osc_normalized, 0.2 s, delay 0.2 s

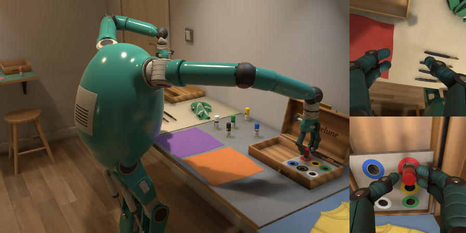R 443 -657 75, 0 0 -100, 99 -12 0, 28, tips 0 -23 145, 12 22 147, -12 22 147. L 423 303 202, 0 1 -100, 0 -100 -1, 56, tips 0 37 145, 12 -36 146, -12 -36 146. Base. Camera -817 -1429 796, 56 74 -37, 79 -61 -2

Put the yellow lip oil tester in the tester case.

[0.029, 0.240, 0.093, 0.000, -0.002, 0.208, 0.55, 0.000, 0.000, 0.000, 0.000, 0.000, 0.000, 0.000, 0.000, 0.000, 0.000, 0.000, 0.000, 0.000, 0.000, 0.000, 0.12, 0.000, 0.000, 0.000, 0.000, 0.000, 0.000, 0.000, 0.000, 0.000, 0.000, 0.000, 0.000]
